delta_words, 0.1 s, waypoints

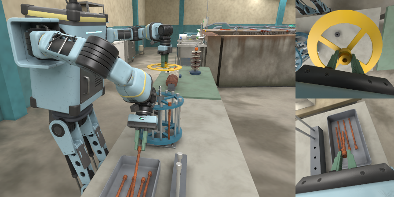R -35 441 673, -11 80 -58, -98 0 19, 16. L 105 246 1318, -1 100 1, 51 0 86, 37. Base. Camera 571, 0 34 94, 100 1 0

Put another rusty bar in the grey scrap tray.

R down 71 near 2 tipaway 17 tipright 4 close 5 L up 2 near 2 tipright 1 close 9 B499500500
